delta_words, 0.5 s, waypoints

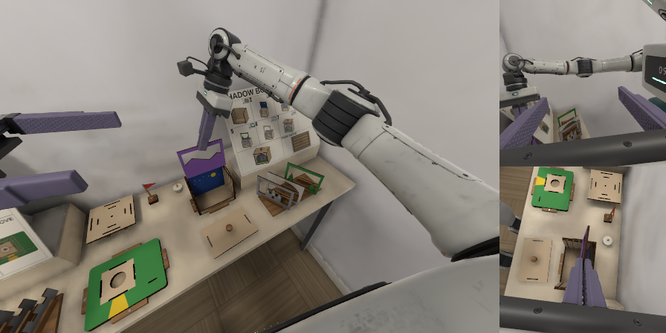R -145 308 408, -35 91 -21, -50 1 87, 3. L -203 130 175, 96 7 28, 28 -2 -96, 128. Base. Camera 557, 0 70 72, 100 0 0

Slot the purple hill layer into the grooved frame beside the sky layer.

R left 5 down 69 away 4 tipaway 1 ccw 1 tipleft 1 close 3 L right 0 tipaway 0
